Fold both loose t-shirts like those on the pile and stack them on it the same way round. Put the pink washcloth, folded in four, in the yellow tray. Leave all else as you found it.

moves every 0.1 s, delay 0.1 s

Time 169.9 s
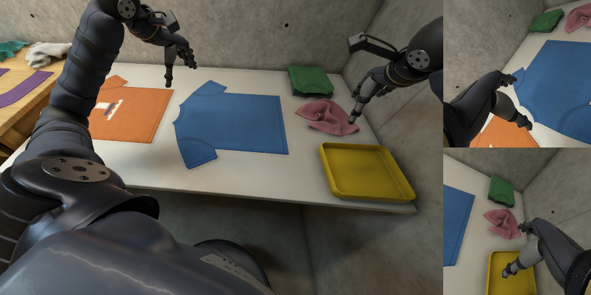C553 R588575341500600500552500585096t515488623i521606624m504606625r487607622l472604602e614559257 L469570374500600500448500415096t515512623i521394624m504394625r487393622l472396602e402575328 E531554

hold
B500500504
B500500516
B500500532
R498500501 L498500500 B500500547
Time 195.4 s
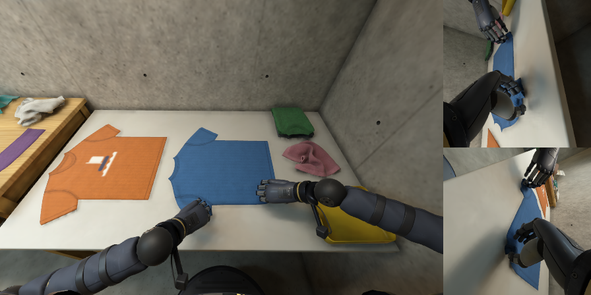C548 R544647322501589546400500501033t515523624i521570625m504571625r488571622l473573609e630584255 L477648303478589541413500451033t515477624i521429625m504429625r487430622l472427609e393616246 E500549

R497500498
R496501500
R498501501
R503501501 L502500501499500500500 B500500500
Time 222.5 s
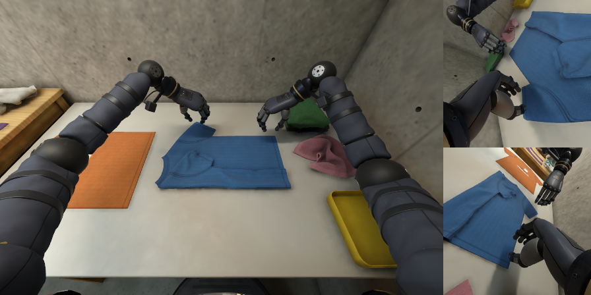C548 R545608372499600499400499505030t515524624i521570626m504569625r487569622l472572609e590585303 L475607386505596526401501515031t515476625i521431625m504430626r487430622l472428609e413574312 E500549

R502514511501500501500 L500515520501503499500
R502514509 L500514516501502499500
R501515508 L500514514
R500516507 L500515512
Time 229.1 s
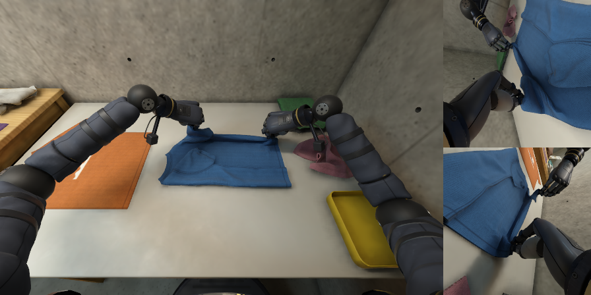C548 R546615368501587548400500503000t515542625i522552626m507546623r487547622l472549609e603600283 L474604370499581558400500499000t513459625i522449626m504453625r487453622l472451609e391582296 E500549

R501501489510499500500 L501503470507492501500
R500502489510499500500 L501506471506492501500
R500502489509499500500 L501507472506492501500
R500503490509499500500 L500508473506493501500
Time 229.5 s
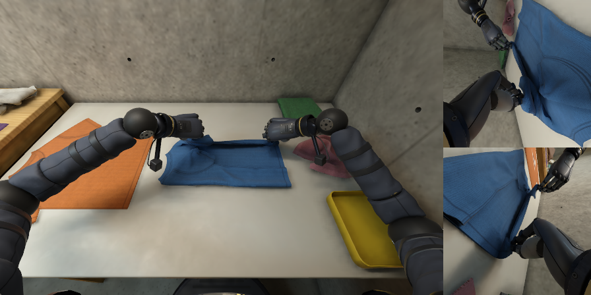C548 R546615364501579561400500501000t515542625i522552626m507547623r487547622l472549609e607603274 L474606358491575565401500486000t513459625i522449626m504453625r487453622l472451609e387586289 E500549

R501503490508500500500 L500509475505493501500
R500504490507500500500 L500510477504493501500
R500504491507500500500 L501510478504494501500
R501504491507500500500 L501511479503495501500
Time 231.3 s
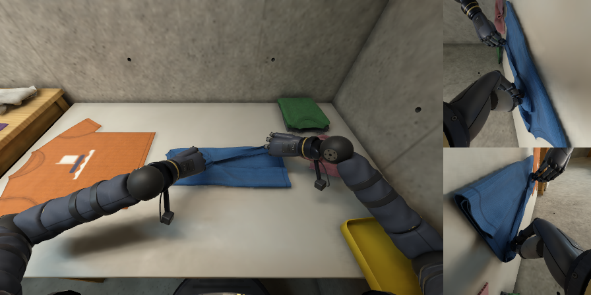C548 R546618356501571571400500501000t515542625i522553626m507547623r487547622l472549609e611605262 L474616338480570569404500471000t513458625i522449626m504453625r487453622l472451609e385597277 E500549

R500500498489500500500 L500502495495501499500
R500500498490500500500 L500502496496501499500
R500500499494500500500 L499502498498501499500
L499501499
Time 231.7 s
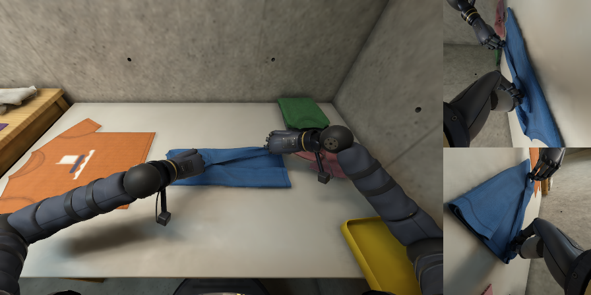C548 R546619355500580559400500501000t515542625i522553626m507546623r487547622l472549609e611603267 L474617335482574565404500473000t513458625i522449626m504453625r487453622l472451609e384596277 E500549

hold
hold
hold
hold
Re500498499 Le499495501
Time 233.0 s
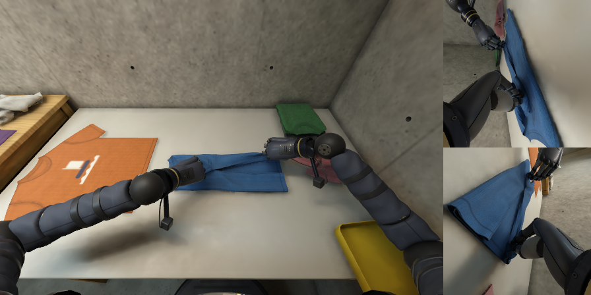C548 R546629355501581559400500501000t515542625i522553626m507546623r487547622l472549609e609606263 L474628336482574565404500473000t513458625i522449626m504453625r487453622l472451609e384598273 E500549

Re497486495 Le502487493
Re496486495 Le502487493
Re496485495 Le502486493
Re496484496 Le503486494
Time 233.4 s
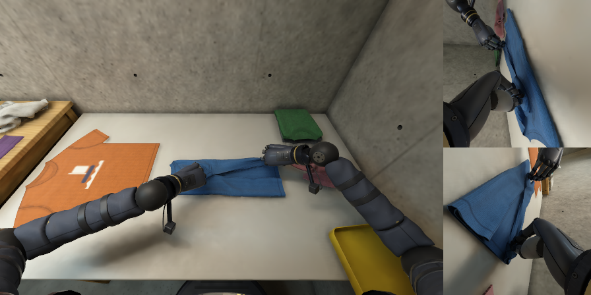C548 R546638355500581559400500501000t515542625i522553626m507546623r487547622l472549609e608608261 L474637335482574565404500473000t513458625i522449626m504453625r487453622l472451609e385601270 E500549

Re496485496 Le503486494
R500500500e496487497 Le503488495
Re497490498 L500499500e502491496
R500499500e498492499 Le502493497
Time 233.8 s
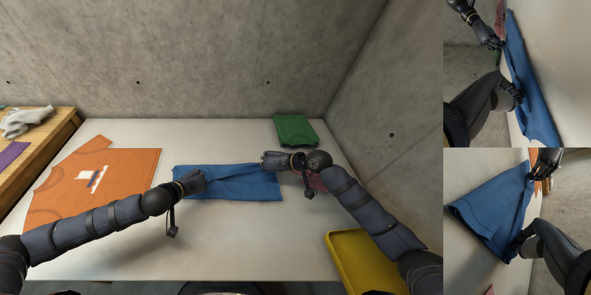C548 R546646355501581559400500501000t515542625i522553626m507546623r487547622l472549609e606611260 L474645335482574565404500474000t513458625i522449626m504453625r487453622l472451609e386604268 E500549

Re498495499
hold
L500500499
hold
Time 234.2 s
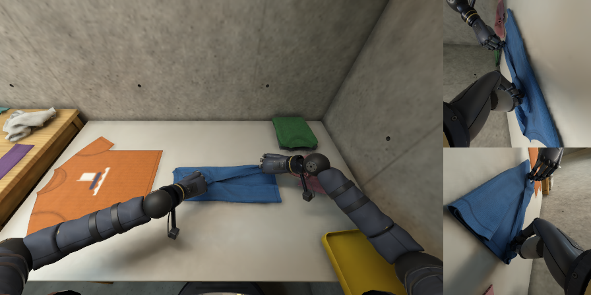C548 R546649355501581559400500501000t515542625i522553626m507546623r487547622l472549609e606612259 L474647335482574565404500474000t513458625i522449626m504453625r487453622l472451609e386605267 E500549

hold
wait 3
R502500496502500500500
R503501493505500500500
R503501491507500500500
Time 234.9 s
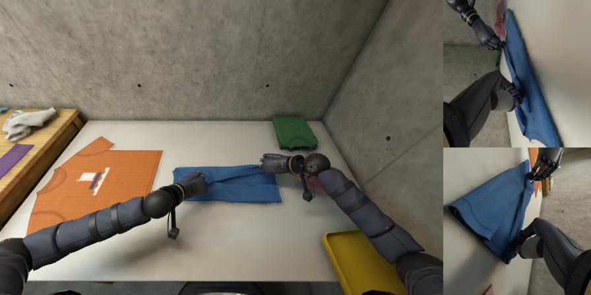C548 R547649354501580561400500501000t515542625i522553626m507546623r487547622l472549609e607612256 L474647335482574565404500474000t513458625i522449626m504453625r487453622l472451609e386605267 E500549

R502500491507500500500
R502500495
R501500499
hold
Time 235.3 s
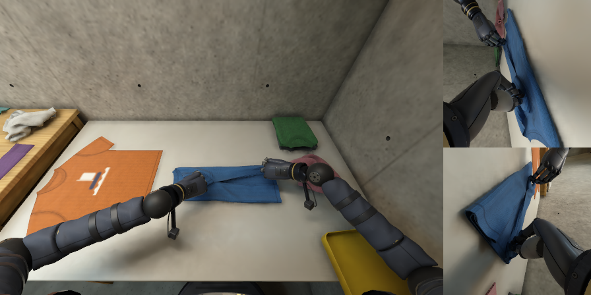C548 R547649351501575567400500501000t515542625i522553626m507546623r487547622l472549609e608612252 L474647336482574565404500474000t513458625i522449626m504453625r487453622l472451609e386605267 E500549

hold
hold
Ri497476488m498494496 Lt507462479m501510494
Rt503525487i498485494m498500499r500506500l499505501 Lt505474487i498514494m500502497r500494500l499495501
Rt501500497i499504499m499512501r500513501l498511501 Lt503498497i499495500m500488501r500487500l498485501
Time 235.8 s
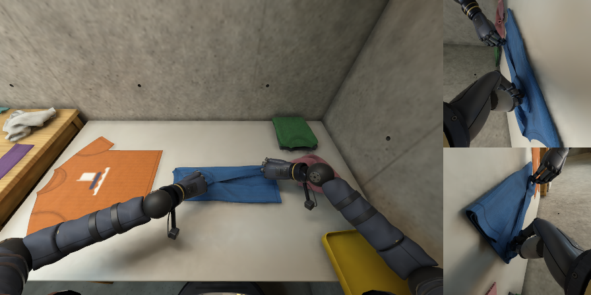C548 R547649351501575566400500501000t515543624i522553627m505546623r487547622l472549609e608612252 L474647335482574565404500474000t513458625i522449626m503453625r487453622l472451609e386605267 E500549

Rt501481501i499513499m499522503r499518500l499518501 Lt502515500i499484500m500484501r499480500l500479500
Rt501478501i499517499m500518502r500519501l501518500 Lt501520501i498483500m501480501r500486500
Rt501480502i499515499m500512501r501511499l502511499 Lt501519501i499484499m501487499r501491500l501493499
Rt500493500i500506500l501505499 Lt500508500i500494499r501495500l501496499
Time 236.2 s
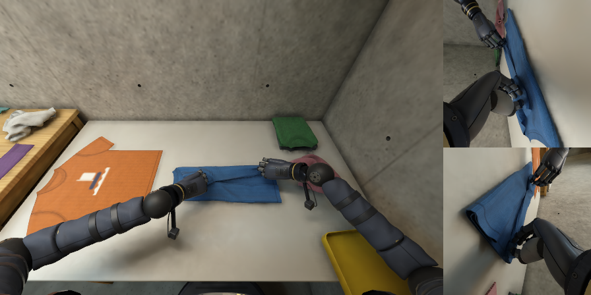C548 R547649351501575566400500501024t515527624i521567626m504566625r487567623l472569610e608612252 L474647335482574565404500474024t515472624i521434626m504434626r487434622l472431610e386605267 E500549

Rt500499500 Lt500501500m500499500
Rr500501500 Li500501500
Rt500501500i500499500
hold
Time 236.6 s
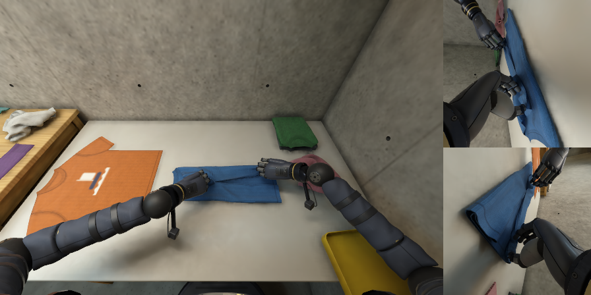C548 R547649351501575566400500501030t515524624i521570625m504569625r488570622l472571609e608612252 L474647335482574565404500474030t515476624i521430625m504431626r488430622l472428609e386605267 E500549

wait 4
R500500498 L500499499499500500500
R501500495499500500500 L500498497498500500500
R502500492498500500500 L499497495497500500500
R501500490497500500500 L499496495497500499500
R501500489496500500500 L499496496496500499500
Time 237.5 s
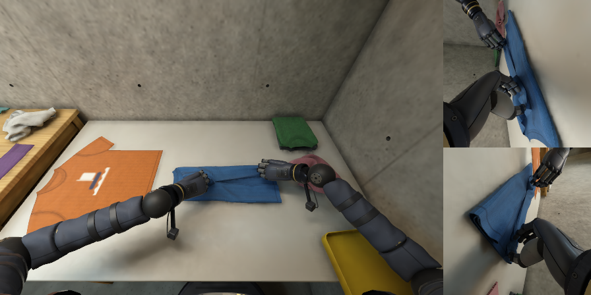C548 R548649349501576565400500501030t515524624i521570625m504569625r488570622l472571609e609611251 L473646334483576562404500474030t515476624i521430625m504431626r488430622l472428609e385604267 E500549

R502500491495500500500 L499495497496500499500
R502498493495501500500 L498493499495499499500
R502495495495502500500 L496492500494498498500
R502493496494504500500 L493491501493497498500
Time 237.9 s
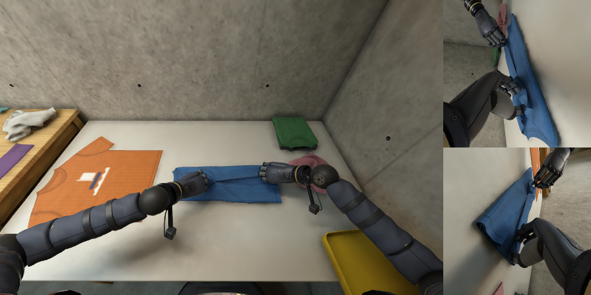C548 R548648345501580559400500502030t515524624i521570625m504569625r488570622l472571609e611609250 L473644333483581557404499473030t515476624i521430625m504431626r488430622l472428609e384601269 E500549

R502490497493506500500 L491489501492496497500
R502486497493508501500 L489487502491494497500
R503483497492510501500 L487486502490493497500
R503481498491511501500 L484484502489492496500
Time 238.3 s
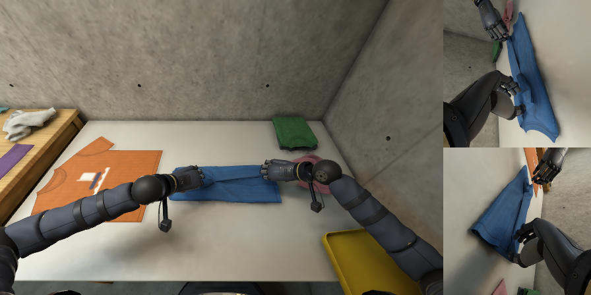C548 R550644343506586550401500512030t515524624i521569625m504569625r488570622l472571609e612608252 L469640333483588545406499466030t515476624i521430625m504431626r488430622l472428609e381596271 E500549

R503480499490512501500 L482483502488491495500
R503478500490514502500 L481482503488491494500
R503478501491513503500 L482482502488491494500
R502486500494508502500 L488488501493494496500
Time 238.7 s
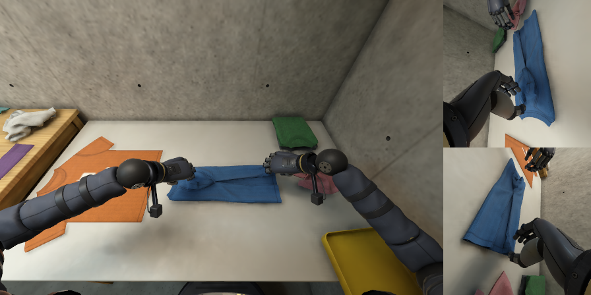C548 R551635342512593536405500531030t515524624i521569625m504569625r488570622l472571609e611607257 L461632333486595527411500454030t515476624i521430625m504431626r488430622l472428609e376589271 E500549

hold
L500500500
R500500500500500500500
R499499500
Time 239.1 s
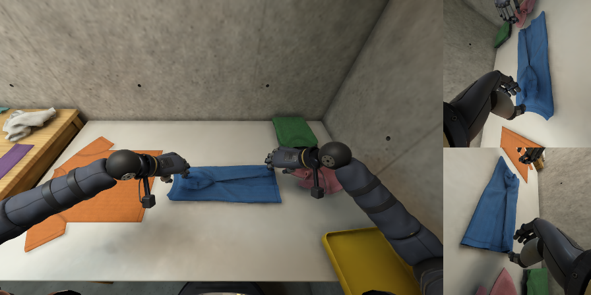C548 R552633342512594532406500535030t515524624i521569625m504569625r488570622l472571609e611607258 L459630333487597522413500451030t515476624i521430625m504431626r488430622l472428609e375588271 E500549

R499495500e497497499 L500495500e500493501
R500487500e497489499 L500487500e500485501
R501480500e499481499 L500480500e500480500
R501478500e501478500 L500478499e500479500
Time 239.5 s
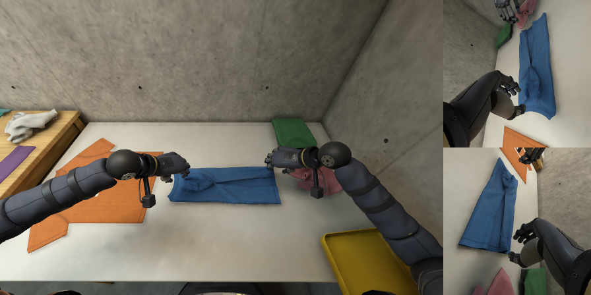C548 R552633342512594532406500535030t515524624i521569625m504569625r488570622l472571609e610608257 L459630333487597523413500451030t515476624i521430625m504431626r488430622l472428609e375588271 E500549

R500480500e500479500 L500480499499500500500e500480500
R500486500e500485499 L500486500e500485500
hold
hold
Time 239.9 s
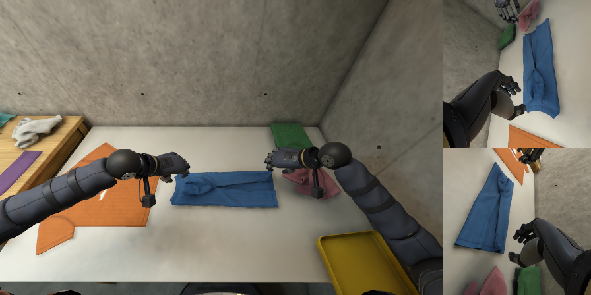C548 R552633342512594532406500535030t515524624i521569625m504569625r488570622l472571609e610608257 L459631333487597522413499451030t515476624i521430625m504431626r488430622l472428609e375588271 E500549

hold
hold
hold
L507515506499505499500
L515531512498511498500
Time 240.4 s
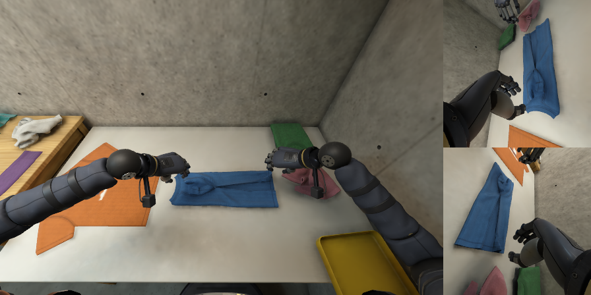C548 R552633342512594532406500535030t515524624i521569625m504569625r488570622l472571609e610608257 L459631334487597522412500452030t515476624i521430625m504431626r488430622l472428609e376589272 E500549

L518536514497513497500
L516532513497512497500
L513529511497509497500
L511526508497507498500
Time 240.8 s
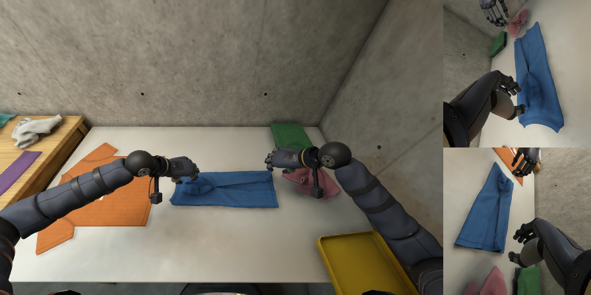C548 R552633342512594532406500535030t515524624i521569625m504569625r488570622l472571609e610608257 L467646339495598519405501468030t515476624i521430625m504431626r488430622l472428609e383595277 E500549

L509523506497506498500
L506520504497504498500
L503517502496501499500
L502515501496500499500
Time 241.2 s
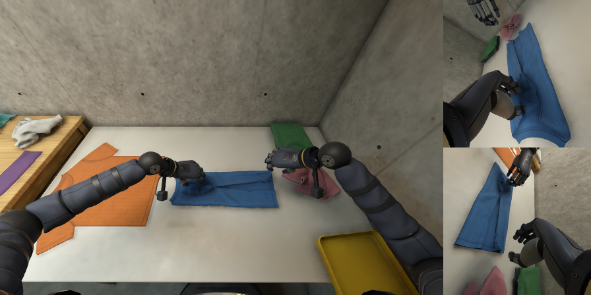C548 R552633342512594532406500535030t515524624i521569625m504569625r488570622l472571609e610608257 L470656341499599514403502475030t515476624i521430625m504431626r488430622l472428609e388598280 E500549

L501512500497500499500
L501509499498500499500
L500505497
L499502494
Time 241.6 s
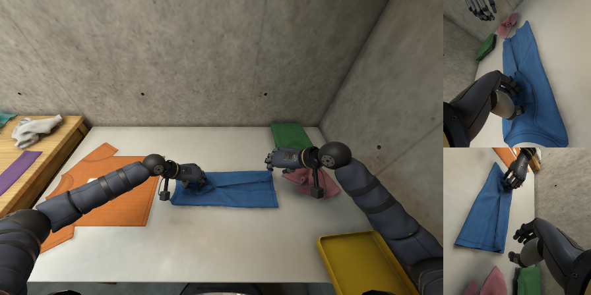C548 R552633342512594532406500535030t515524624i521569625m504569625r488570622l472571609e610608257 L471661341500600509403502475030t515476624i521430625m504431626r488430622l472428609e389600280 E500549

L499500489
L499500485
L499500484
L498500485
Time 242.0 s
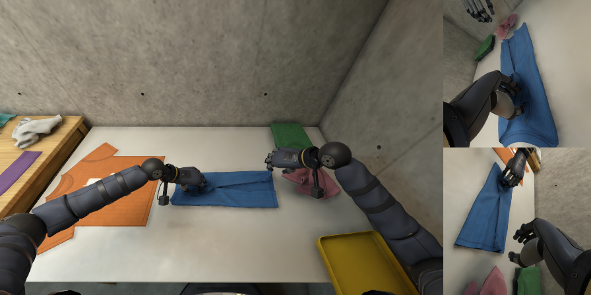C548 R552633342512594532406500535030t515524624i521569625m504569625r488570622l472571609e610608257 L470661336500600510403502475030t515476624i521430625m504431626r488430622l472428609e387599277 E500549

L498500488
L497499492
L495493497498498501500
L493487501498495501500
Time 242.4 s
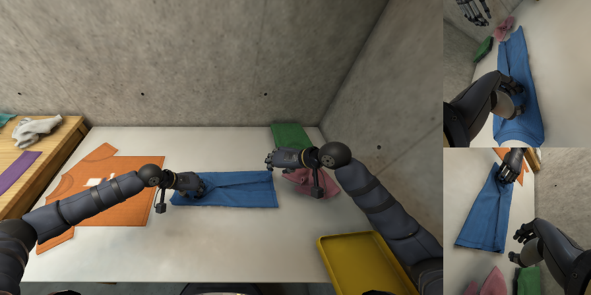C548 R552633342512594532406500535030t515524624i521569625m504569625r488570622l472571609e610608257 L469661331500600509403502474030t515476624i521430625m504431626r488430622l472428609e384598275 E500549

L491482505498492500500
L489481506497491500500
L489484507497490500500
L490489508498490499500
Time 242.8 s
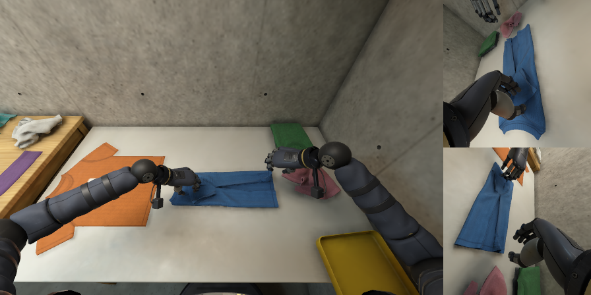C548 R552633342512594532406500535030t515524624i521569625m504569625r488570622l472571609e610608257 L465653333498600505407500463030t515476624i521430625m504431626r488430622l472428609e382595274 E500549

L490493509499490499500
L490493510499489499500
L489493511498488500500
L489494512499488500500
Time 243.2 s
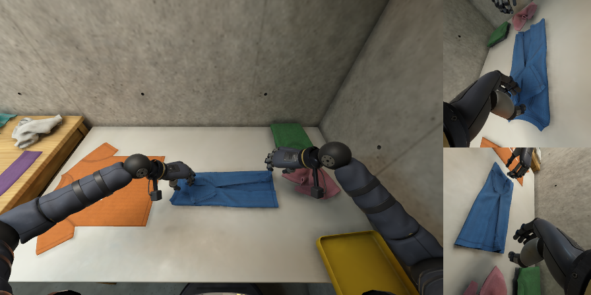C548 R552633342512594532406500535030t515524624i521569625m504569625r488570622l472571609e610608257 L461650337499600503414501449030t515476624i521430625m504431626r488430622l472428609e380594273 E500549

L489495514499488499500
L489496514499487499500
L489496516500486500500
L490497516500486500500
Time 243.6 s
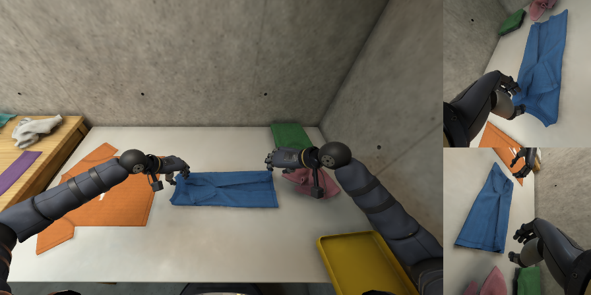C548 R552633342512594532406500535030t515524624i521569625m504569625r488570622l472571609e610608257 L456648343500600501426500433030t515476624i521430625m504431626r488430622l472428609e380594273 E500549

L490498518499485499500
L490499517499486499500
L494499511500491500500
hold
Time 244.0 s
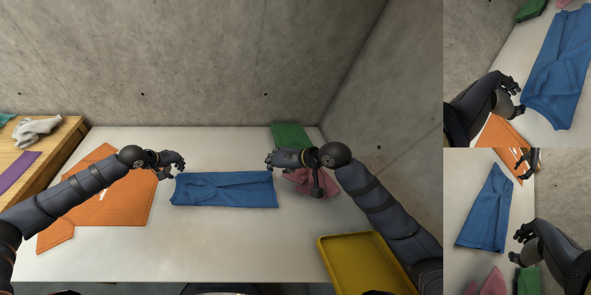C548 R552633342512594532406500535030t515524624i521569625m504569625r488570622l472571609e610608257 L452647351500600500441500419030t515476624i521430625m504431626r488430622l472428609e382595274 E500549

hold
hold
hold
hold
R499500500e511487503
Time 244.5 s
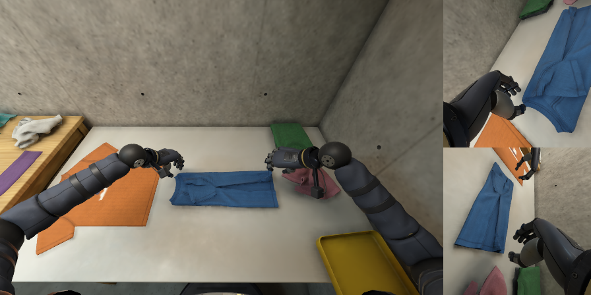C548 R552633342512594532406500535030t515524624i521569625m504569625r488570622l472571609e610608257 L452647351500600500442500419030t515476624i521430625m504431626r488430622l472428609e382595274 E500549

Re521474506
Re522470508
Re520471508
Re517471508
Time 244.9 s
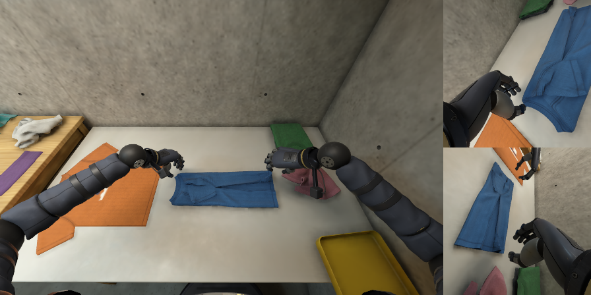C548 R551633342513594532406501535030t515524624i521569625m504569625r488570622l472571609e619596261 L452647351500600500442500419030t515476624i521430625m504431626r488430622l472428609e382596274 E500549

R500499500e514472508
Re512474508
Re510475509
Re509476508
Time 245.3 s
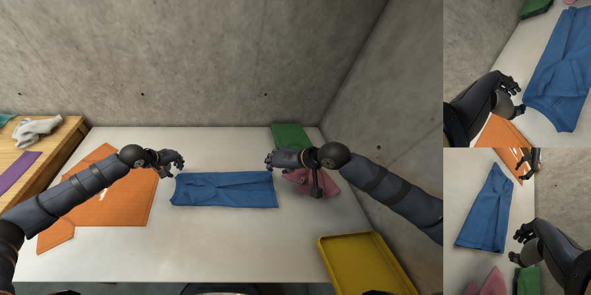C548 R552633342512594532406501535030t515524624i521569625m504569625r488570622l472571609e624585264 L452647351500600500442500419030t515476624i521430625m504431626r488430622l472428609e382596274 E500549

Re507477507
Re505480507
hold
hold
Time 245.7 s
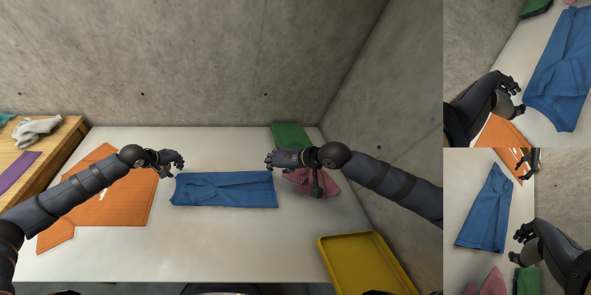C548 R552633342512594532406500535030t515524624i521569625m504569625r488570622l472571609e626581265 L452647351500600500442500419030t515476624i521430625m504431626r488430622l472428609e382595274 E500549

hold
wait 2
R485502498500503501500
R471503497501506501500
R464503496501507501500
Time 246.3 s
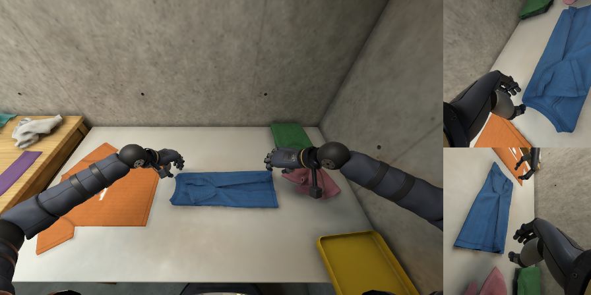C548 R547634342512594531407499538030t515524624i521569625m504569625r488570622l472571609e622585268 L452647351500600500442500419030t515476624i521430625m504431626r488430622l472428609e381595274 E500549

R464502496501507502500
R465503496501507502500
R466503496501507502500
R466503496502507502500
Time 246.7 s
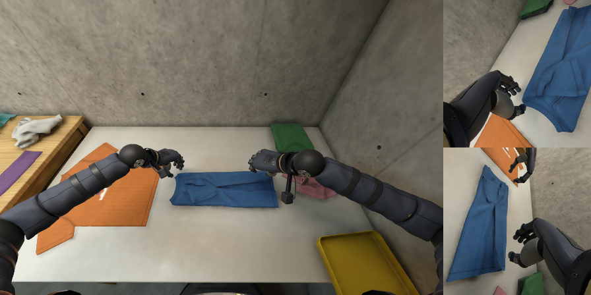C548 R532635340513594531412497548030t515524624i521569625m504569625r488570622l472571609e613596273 L452647351500600500442500419030t515476624i521430625m504431626r488430622l472428609e382595274 E500549

R465503496502507501500
R465503496501507501500
R465503496501507502500
R466504496501507502500
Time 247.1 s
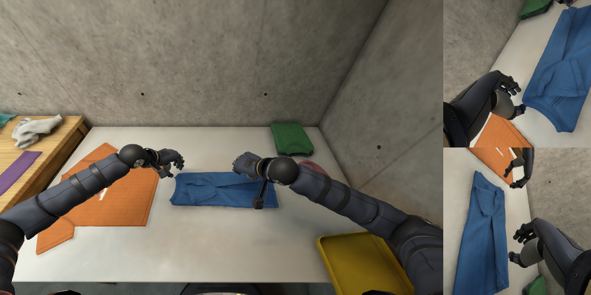C548 R517636339515594531418494557030t515524624i521569625m504569625r488570622l472571609e600606278 L452647351500600500442500419030t515476624i521430625m504431626r488430622l472428609e382595274 E500549

R468503496501506501500
R480501497501503501500
R493500499501501500500
hold
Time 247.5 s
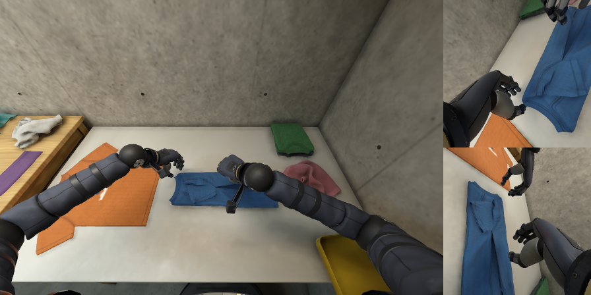C548 R507637338515594532422492562030t515524624i521569625m504569625r488570622l472571609e591612279 L452647351500600500442500419030t515476624i521430625m504431626r488430622l472428609e382595274 E500549

hold
hold
hold
R482505494499503501500t500498500i500502500m500502500r500502500l500502500 L498502507498504500500t500502500i500498500m500498500r500498500l500498500
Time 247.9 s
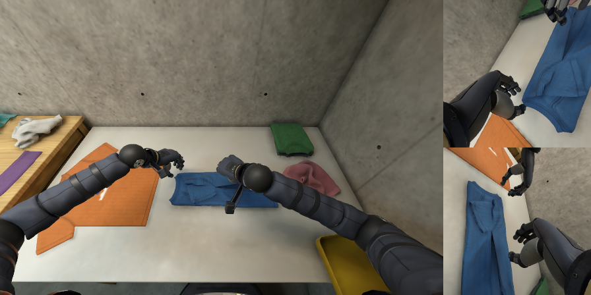C548 R506637338515594532422492562030t515524624i521569625m504569625r488570622l472571609e591612279 L452647351500600500442500419030t515476624i521430625m504431626r488430622l472428609e382595274 E500549

R464509489499506502500e465516503 L496504513497508500500
R457511487499507502500e458517502 L495505516497509500500i500499500
R459511488499507501500e458516499 L495506514497508500500
R461511488499507501500e459514497 L497506511498506500500
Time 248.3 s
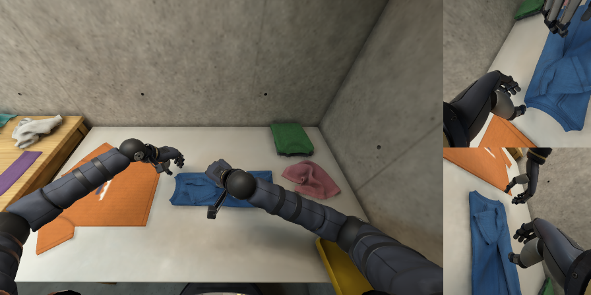C548 R492641333516594529428491569034t515522624i521571626m504571625r488572622l472573609e575618280 L450649356500600496434497425034t515477624i521429625m504429626r488428622l472426609e385594279 E500549

R463511489500507502500e462511496 L499505508499505500500
R466512492500506502500 L500505506499503500500
R468513494500506502500 L499506504499502500500
R470513496499506502500 L500507502
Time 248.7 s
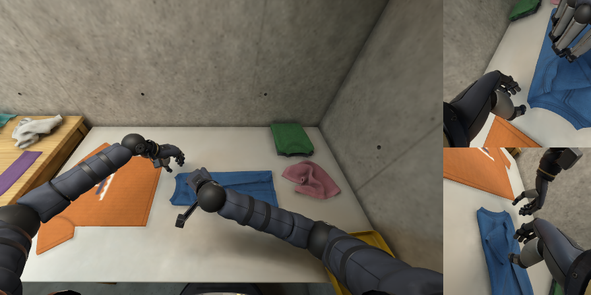C548 R477646330516595527435490576034t515522624i521571626m504571625r488572622l472573609e559622278 L449651359499600494429495430034t515478624i521429625m504429626r488428622l472426609e387595282 E500549

R472513496499506501500 L501507500501499500500
R473512497500506501500e473500500 L502508498501497501500
R474512498500506502500e478494508 L503508497501496501500
R476513499500505502500e481491511 L505508497502495500500
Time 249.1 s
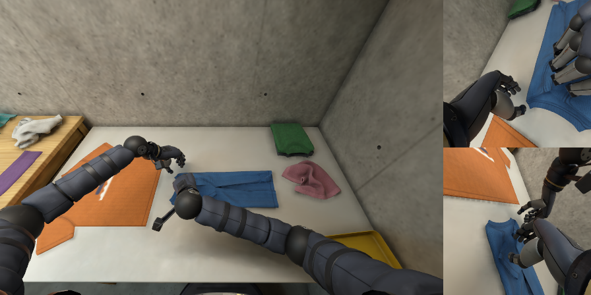C548 R464652328517595524443489581034t515522624i521571626m504571625r488572622l472573609e547622279 L450654359499600494431495428034t515478624i521429625m504429626r488428622l472426609e387596281 E500549

R478514499500505501500e481491510 L506508496502494500500
R479514499500505501500e480491509 L506508493502493500500
R482513499500505502500e482491507 L506507493503492500500
R489508499e490494504 L504505495
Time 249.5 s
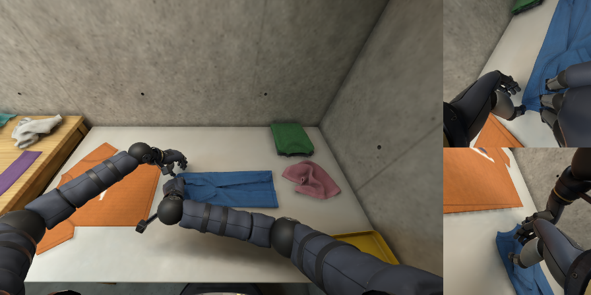C548 R455658328517596523450489586034t515522624i521571626m504571625r488572622l472573609e538618283 L452658357499600497438497422034t515478624i521429625m504429626r488428622l472426609e388599278 E500549

L502502498501498500500
R501500500500500500500
L501499500
R500501500 L500500500
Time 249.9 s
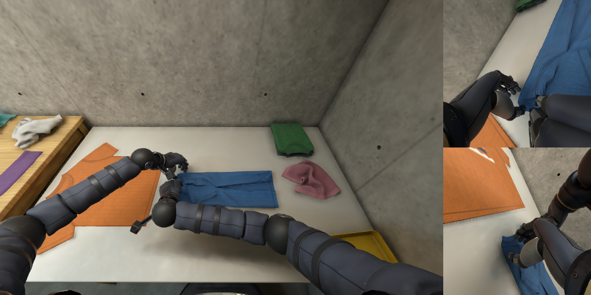C548 R453659328517596523451488587034t515522624i521571626m504571625r488572622l472573609e537618283 L453659356499600499440499420034t515478624i521429625m504429626r488428622l472426609e388600277 E500549

R499505500499501499500 L500505500500502500500
R499509499498502499500e495497504 L500510500500504500500
R498511499497502499500e494495506 L500512501501505499500
R499511500497502498500e494495505 L499511501501504499500
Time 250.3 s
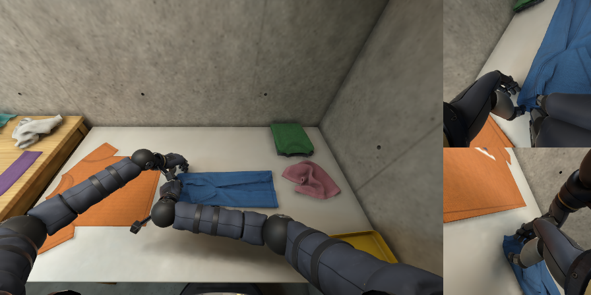C548 R453662328518596521453490588034t515522624i521571626m504571625r488572622l472573609e536616284 L453662357499600499437499422034t515478624i521429625m504429626r488428622l472426609e388601277 E500549

R499507500e496497502 L500507500
L500503499500501500500
hold
L500502500
